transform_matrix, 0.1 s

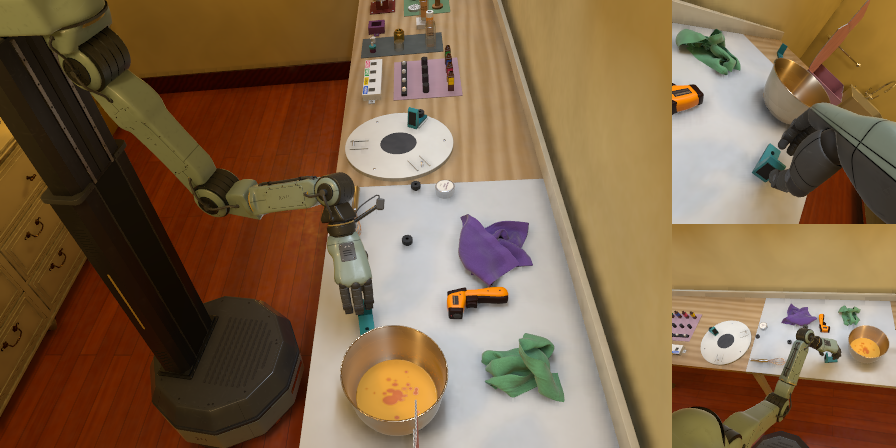R 667 -200 74, -1 0 -100, 34 -94 0, 37, tips 19 28 148, 27 84 150, 5 85 150, -16 85 145. Base. Camera 907 -943 1074, -25 67 -70, 97 21 -14
matrix: 0.941 0.339 -0.006 0.667 0.339 -0.941 0.003 -0.200 -0.005 -0.005 -1.000 0.074; gripper: 0.037; thumb: 0.019 0.028 0.148; index: 0.027 0.084 0.150; middle: 0.005 0.085 0.150; ring: -0.016 0.085 0.145
base: 0.000 0.000 0.000

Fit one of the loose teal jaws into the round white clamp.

matrix: 0.938 0.346 -0.002 0.668 0.346 -0.938 0.002 -0.200 -0.002 -0.003 -1.000 0.048; gripper: 0.028; thumb: 0.019 0.033 0.148; index: 0.027 0.080 0.150; middle: 0.005 0.080 0.150; ring: -0.016 0.080 0.145
